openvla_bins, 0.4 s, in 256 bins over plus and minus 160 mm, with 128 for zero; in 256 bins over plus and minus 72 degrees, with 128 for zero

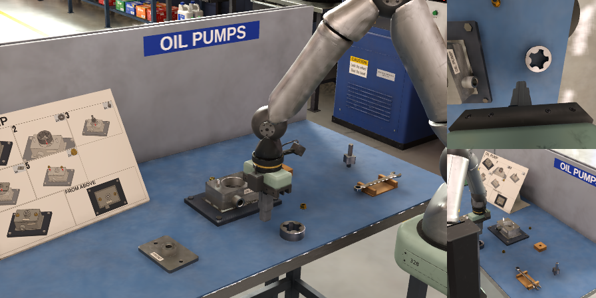R 95 151 1382, -1 92 40, 63 31 -71, 0. Base. Camera 734, 1 -92 -39

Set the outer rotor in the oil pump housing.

161 128 128 128 126 127 0 128 128 128
